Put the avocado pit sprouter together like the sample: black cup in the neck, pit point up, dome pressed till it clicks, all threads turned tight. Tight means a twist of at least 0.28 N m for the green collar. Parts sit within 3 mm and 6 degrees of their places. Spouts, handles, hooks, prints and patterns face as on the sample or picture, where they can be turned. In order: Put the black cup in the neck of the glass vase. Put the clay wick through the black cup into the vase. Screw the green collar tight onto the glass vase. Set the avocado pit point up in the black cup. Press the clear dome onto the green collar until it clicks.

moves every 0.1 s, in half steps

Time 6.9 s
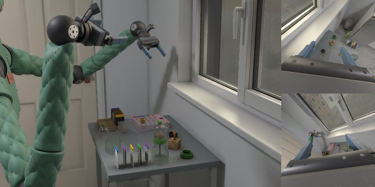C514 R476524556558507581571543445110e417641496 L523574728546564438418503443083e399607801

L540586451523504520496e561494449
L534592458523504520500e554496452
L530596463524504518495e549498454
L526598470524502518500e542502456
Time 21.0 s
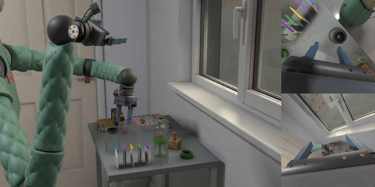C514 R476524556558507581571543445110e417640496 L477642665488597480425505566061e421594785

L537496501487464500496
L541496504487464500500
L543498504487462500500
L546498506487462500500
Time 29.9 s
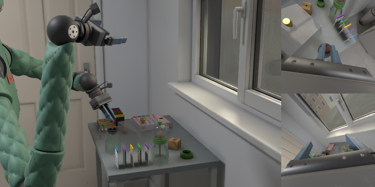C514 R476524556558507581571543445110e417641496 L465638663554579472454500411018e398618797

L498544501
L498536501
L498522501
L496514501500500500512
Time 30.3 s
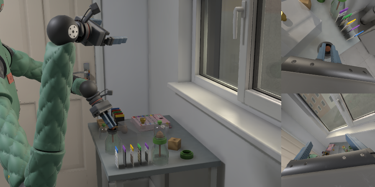C514 R476524556558507581571543445110e417641496 L465647664554579472454500411018e395623797

L498506501
hold
hold
hold
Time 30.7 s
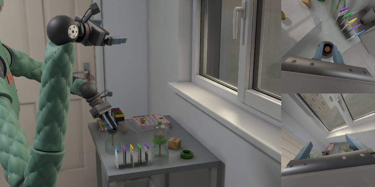C514 R476524556558507581571543445110e417641496 L465648664554579472454500411029e395623797

hold
hold
hold
R500506513498500499500 L498484501
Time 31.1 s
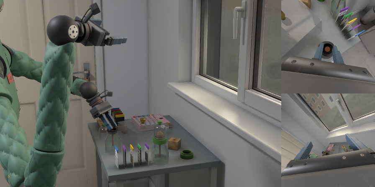C514 R476524556558507581571543445110e417641496 L465648664554579472454500411029e395623797

R508518528 L502468501
R519536549495498496500 L520460504499498502500
R526552566493498494497 L539462508499492504506e530474490
R532564581492498493500 L553472512497482510500
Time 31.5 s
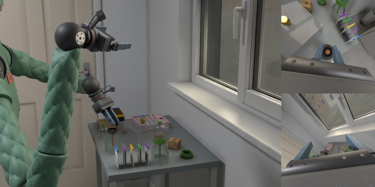C514 R480532565557509581573540444110e416645500 L469641664554580473456499410030e398620796

R533568583491498495496 L556486515498472514511
R535570586491498495500 L562496515497466518500
R531570584491498495500e496542543 L571496515497464518505
R527568583492498493500 L575500514497464518500
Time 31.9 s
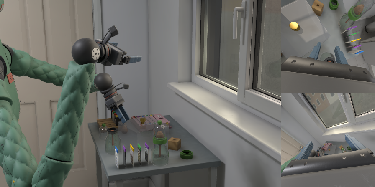C514 R488547582557512582575534443106e414654508 L483640667549585482477493403046e406619789

R522570586492496493497 L581500514495464517505
R514572586492496493500 L579502507495466517500
R507576588491498495500 L580500503497464518505e551496442
R499574585491498495500 L576500498497464516500e554490437
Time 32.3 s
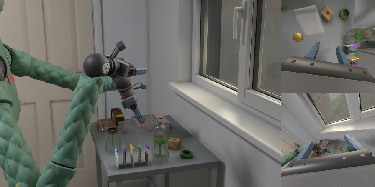C514 R492562600555514582577527443103e411662516 L500641668540591491504489401056e415619779

R495576586490498493497 L578500492497464516505
R487576584490498493500 L573502486497466518500
R477576585490498493500 L574500483497464518505
R469576583491496495500e465542542 L574500476495464517500
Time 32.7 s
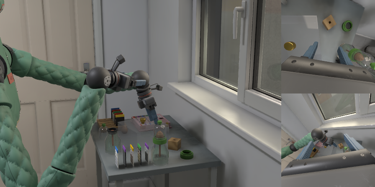C514 R491579617555517582579519442100e405670523 L516642666529596498530489405066e426617765

R463574581491496495497e460542542 L571500471495464517505
R456574579491498495500e455540539 L571500467497464518500
R450572575490498493500e452538536 L568498462497466516505
R443572573492496493500 L565502457497466516500
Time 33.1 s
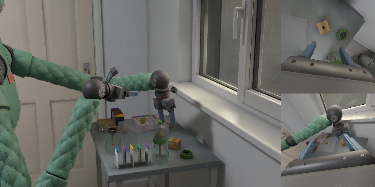C514 R483595633555520581581512443097e395679531 L531643659516599501555492417076e436614747

R439572571491496495497 L563506456497464516505
R439574565491498495500 L556516458495464515500
R442580562491498495500 L548528464495466515500
R446588555491496495500 L540546470497474511500
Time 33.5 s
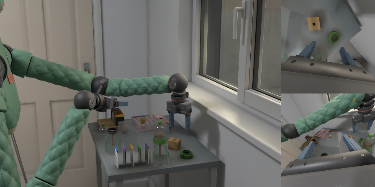C514 R471611647554523581582505444094e380686537 L544646650503600501574498433081e443610727

R454594549491496495500 L535562475498484506500
R461602540493498496500 L526582483499492502500
R466606536 L517590491
R474606525 L507572498
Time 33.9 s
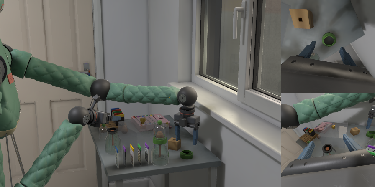C514 R463632656554525581583500445094e361690538 L550662646499600500580501439081e444612715

R479610521498498499500 L500548500
R485606514e447492474 L498520501
R491598510e462490474
R493578504e475492480 L498498501
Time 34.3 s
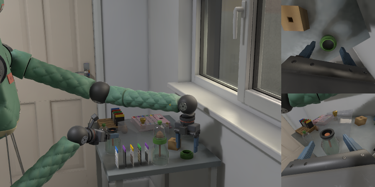C514 R460654659553526581584500445094e347689534 L550669646500600500579500439081e443615714

R496548501e491494487
R498520501e504498493
Re509500498
hold
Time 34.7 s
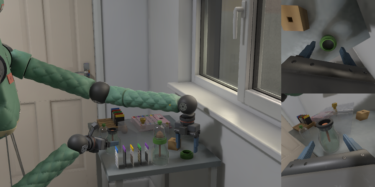C514 R460661659553526581584500445094e344688532 L550669646500600500579500439081e443615714

hold
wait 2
R498496501
R495494503
hold
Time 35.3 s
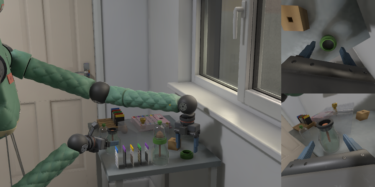C514 R459661659553526581584500445094e344688533 L550669646500600500579500439081e443615714

hold
hold
L498504501
L498512501500500500495
L498524501
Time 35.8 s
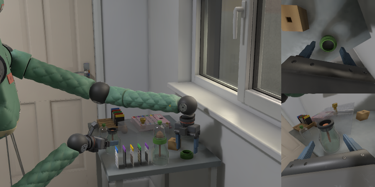C514 R459661659553526581584500445094e344688533 L550671646500600500579500439076e443615714

L498530501
L496526501
L496516501
L498506501
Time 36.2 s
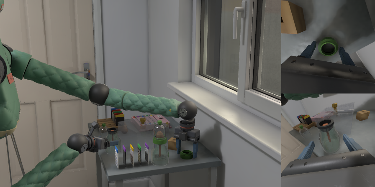C514 R459661659553526581584500445094e344688533 L550677646500600500579500439076e442617713

L498500501500500500480
L498498501
hold
hold
hold
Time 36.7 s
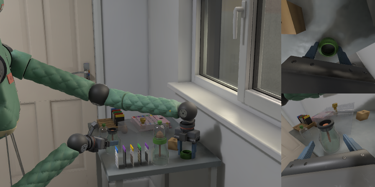C514 R459661659553526581584500445094e344688533 L550677646500600500579500439060e442617712

L498498501500500500492
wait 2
R502504507 L498484501
R507512512 L495464503
R513524521500502500500 L487432509e503488511
R517528526 L473410515
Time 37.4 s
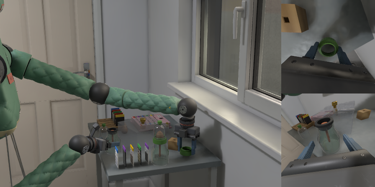C514 R461664661553526581583500445094e345689535 L550671646500600500579500439060e443616715

R515526527 L452406529
R513518521 L432416540
R508512515 L416436550
R507506512 L405448551
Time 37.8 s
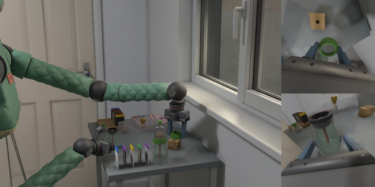C514 R464669666554526580583500445094e347691539 L537654654501600500579500439060e439617732

R503502509 L400458549e469496602
L394458546e478458615
L393458537e483434612
R498498501500500500476 L390460525e480444594
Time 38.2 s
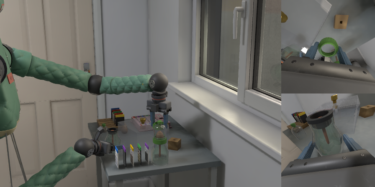C514 R465669667554526580583500445094e347691540 L517646662501600501579500439060e433611755

R499498502 L387458514e480444582
L388460506e482450566
R499496502 L389458496e482464553
L387462487e489454543
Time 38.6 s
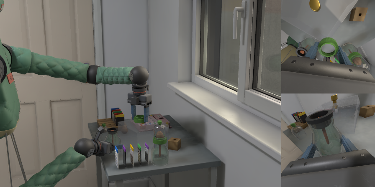C514 R465669667553526580583500445078e347691540 L494638664501600500579500439060e429601770

L385466478e493460531
L388476477
L401508476
L420538480
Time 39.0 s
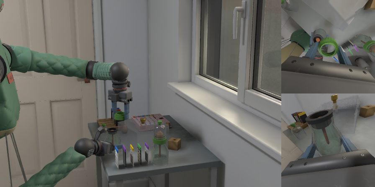C514 R465669667553526580583500445078e348691540 L472634660500600500579500439060e427597775

L453548488
L482538497
L496520501
L498508501
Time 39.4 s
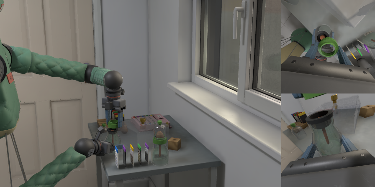C514 R465669667553526580583500445078e348691540 L466643658499600500579501439060e425602775

hold
hold
hold
L494500507501500498500
L490502514503500497500
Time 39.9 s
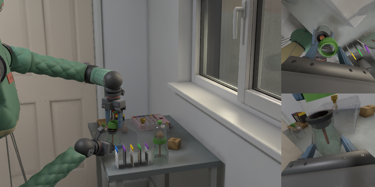C514 R465669667553526580583500445078e348691540 L466643658500600500579500439060e425603776

L484508525506500493500
L481512530509500492500
L484512525509500492500
L492512514508500494500
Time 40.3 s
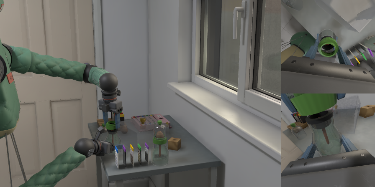C514 R465669667554526580583500445078e348691540 L463646663505600505579500439060e423602779

L496512505
L498508501
L501504502
L503500505
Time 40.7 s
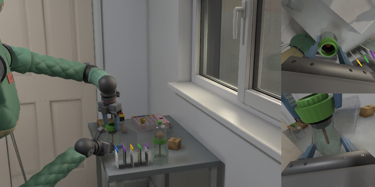C514 R465669667553526580583500445078e348691540 L463648664506600508579500439060e422603779

L501500504494500505500
L499502504489500507500
L498504501489500507500
L496506499492502506500
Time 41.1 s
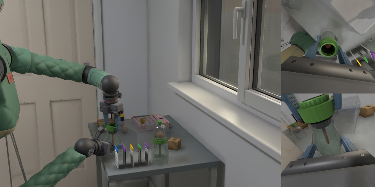C514 R465669667553526580583500445078e348691540 L464649665502600502579500439060e420605781

L497506497494506505500
L496506499498512501500
L496504499500524500500
L498504501501532498500
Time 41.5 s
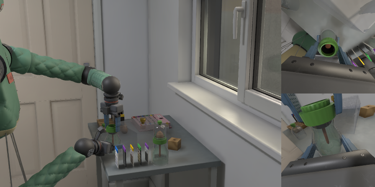C514 R465669667554526580583500444079e347691540 L463650664500600500573500432061e420605782

L498500501501524498500
hold
hold
L498500499500524500500
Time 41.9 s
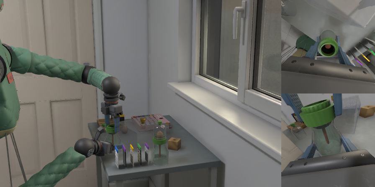C514 R465669667554526580583500445078e348691540 L463650665500600500566500425060e420604782

L498500499500550500500
L498500499500580500500e507474504
L498500499498602499500
L498500499500614500500
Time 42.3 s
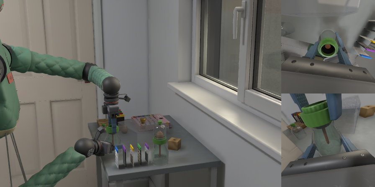C514 R465669667554526580583500444078e348691540 L464650664500600500520500402060e421599782

L498500499500614500500
L498500499498614499500
L496500499498616499500e508470502
R498496501 L496500499500616500500
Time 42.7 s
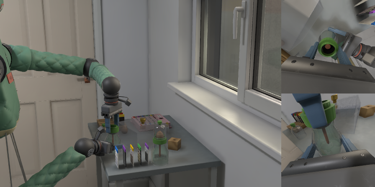C514 R465669667554526580583500444078e348691540 L464650664500600500442500419060e423593783

L496500499500614500500
L496500499500616500500
L496500499500616500500
L496500499500614500500
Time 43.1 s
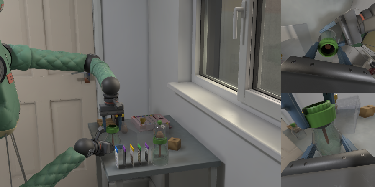C514 R465669667554526580583500444078e348692540 L463651664500600500401500488060e424587783

L496500501499612502500e504476501
L496500501500614500500
L496500501500616500500
L496500501500616500500
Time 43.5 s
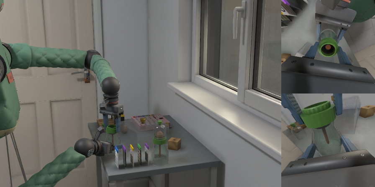C514 R465669667554526580583500445078e347691540 L463651664500600500423500564060e425581783

L496500501500616500500
L498500501500618500500
L498500501502616501500e508476494
L498500501502614501500
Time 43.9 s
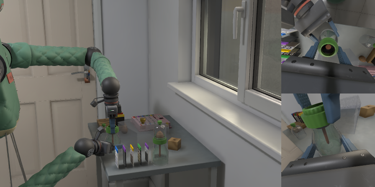C514 R465669667554526580583500445078e347691540 L463651664500600500495500600060e426577783

L498500501500616500500
L498500501500616500500
L498500501500610500500
L498500501500594500500e506480493
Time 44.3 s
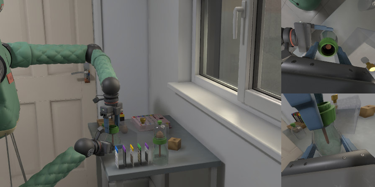C514 R465669667554526580583500445078e348691540 L463651665500600500569500572060e427573783

Re512498495 L498500501501568498500
L498500499501536498500
L498500499500514500500
hold
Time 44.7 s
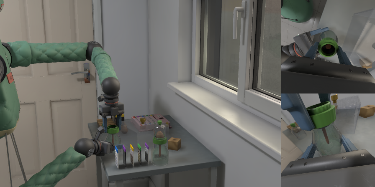C514 R465669667554526580583500445078e348691540 L463651665500600500589500546060e428569782

hold
L498498501500498500513
hold
hold
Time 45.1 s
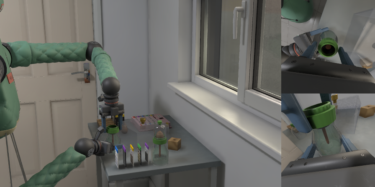C514 R465669667553526580583500445078e348691540 L463651665500600500589500546073e427570782

hold
L498498499501496498500
L496498499501478498500
L496496499500452500500
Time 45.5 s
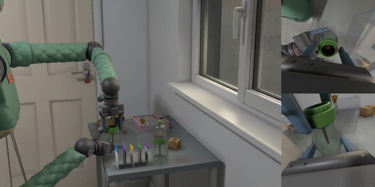C514 R465669667553526580583500445078e348691540 L463651665501600500586500552073e427570782

L498496501500426500500
L499496502500406500500
L498498499500398500500
L498498499500396500500
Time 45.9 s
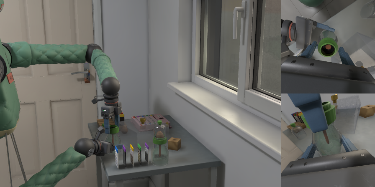C514 R465669667553526580583500445078e348691540 L463651665500600500540500592073e427574783

L498498499500394500500
L498496499500392500500
L498498501500392500500
L498496501500396500500e495522503
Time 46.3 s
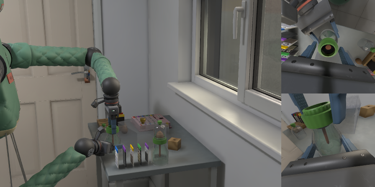C514 R465669667553526580583500445078e348691540 L463651665500600500465499594073e426579783

L498496499500396500500
L498498499500394500500
L498498501501396498500
L498496501501394498500e496522501
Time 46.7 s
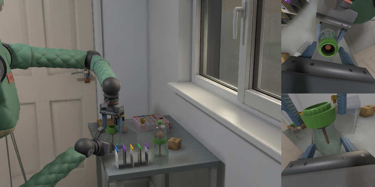C514 R465669667553526580583500445078e348691540 L463651665500600500411500545073e425583783

L498498499500394500500
L500496500500394500500
L498496499500394500500
L498498501500396500500
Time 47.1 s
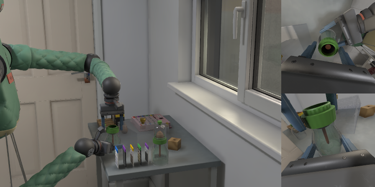C514 R465669667553526580583500445078e348691540 L464651664499600500405499470073e424588783

L498498501501396498500
L498498499501392498500e494526500
L498496499500394500500
L498496499500396500500
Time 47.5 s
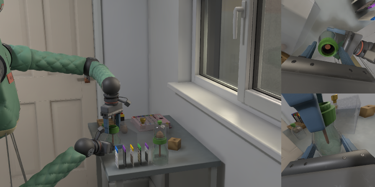C514 R465669667553526580583500445078e348691540 L464651664500600500450500413073e423593783

L498498499500394500500
L498498499500398500500
L498498501500412500500e495522496
L498498499501436498482
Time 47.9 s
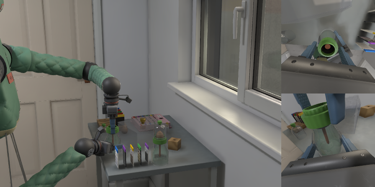C514 R465669667553526580583500445078e348691540 L464651664500600500519500402073e421599783

L498498499501464498500
L498500499500488500500
hold
hold
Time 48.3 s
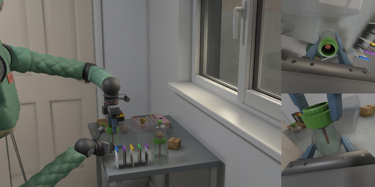C514 R465669667553526580583500445078e348691540 L464651664500600500535500406060e421600782

L498498501500500500493
L498498501500500500504
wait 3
L498500499
hold
hold
L498500499500524500500
L498500499500550500500
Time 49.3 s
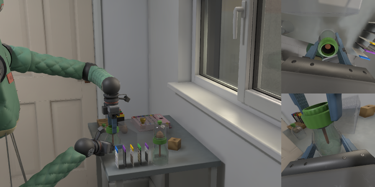C514 R465669667554526580583500444078e348691540 L464651664500600500529500404060e421600782

L498500499500578500500
L498502499500598500500
L498502499500610500500
L498500499500610500500
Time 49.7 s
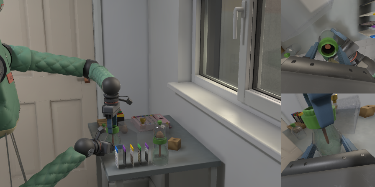C514 R465669667554526580583500444078e348691540 L464651664500600500467500406060e422595783

L498500499500610500500e510466501
L500500500500612500500
L498500499501612498500
L498500499501608498500
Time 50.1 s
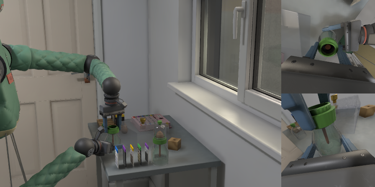C514 R465669667554526580583500444078e348691540 L464651664499600500410499457060e424588783

L500500500501610498500
L500500500500612500500
L500500500501610498500
L500500500499610498500
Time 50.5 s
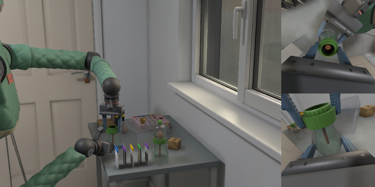C514 R465669667554526580583500444078e348691540 L463651664499600500406499534060e425584783

L500500500499610498500e504476499
L500500500499612498500
L500500500499610498500
L500500500499610498500
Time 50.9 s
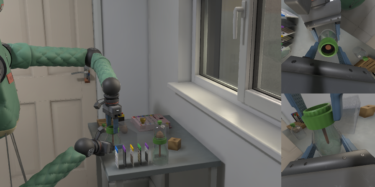C514 R465669667554527580583500444078e348691540 L463651664499600500458499591060e426578783

L500500500498608499500
L501500498498608499500
L499500498498610499500e506480495
L499500498499606498500
